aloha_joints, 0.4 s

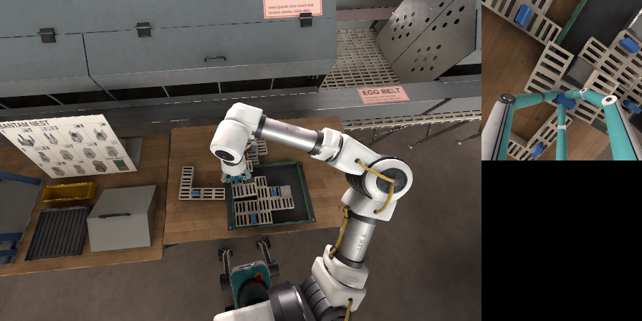R joints 152 27 -105 91 -59 94 64, 586 -36 89, -1 -2 -100, -100 7 1, 14, tips 0 -15 200, 12 6 201, -11 6 201. Torso joints 73. Base. Camera 413 -17 720, 35 -8 -93, -22 -98 0
[2.645, 0.479, -1.838, 1.584, -1.021, 1.640, 1.109, 0.08, 0.000, -0.015, 0.200, 0.012, 0.006, 0.201, -0.011, 0.006, 0.201, 0.073, 0.000, 0.000, 0.000]

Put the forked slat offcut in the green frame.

[2.646, 0.497, -1.861, 1.637, -1.017, 1.611, 1.196, 0.00, 0.000, -0.012, 0.199, -0.002, 0.003, 0.197, 0.003, 0.002, 0.197, 0.073, 0.000, 0.000, 0.000]
